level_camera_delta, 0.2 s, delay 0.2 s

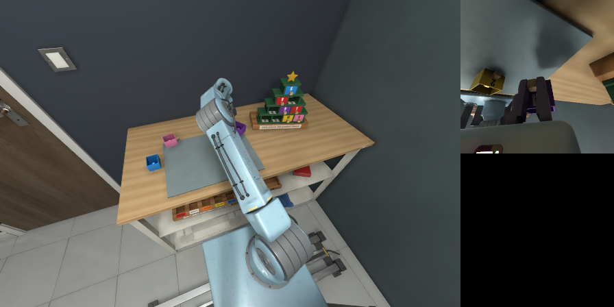R 9 544 689, 25 94 -23, 56 6 83, 14. Base. Camera 626, 0 75 66, 100 0 0

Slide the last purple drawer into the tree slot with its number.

R492495487499482500486 B500500500
